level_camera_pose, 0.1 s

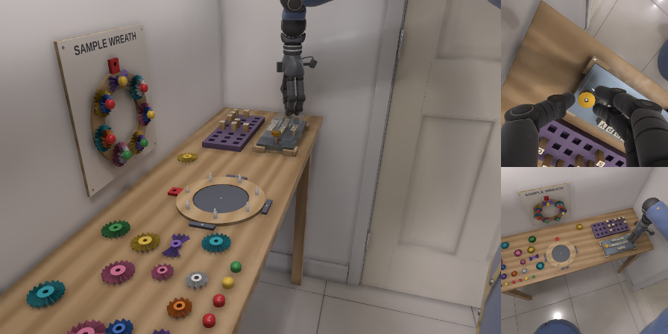R 134 405 1263, 1 100 0, 22 0 -98, 28, tips 0 -26 177, 15 25 178, -15 24 178. Base. Camera 478, 0 45 89, 100 0 0
R533601566501600500522500402028t500500500i500500500m500500500 B500500500

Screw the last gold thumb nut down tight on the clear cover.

R533601566501600500558500419028
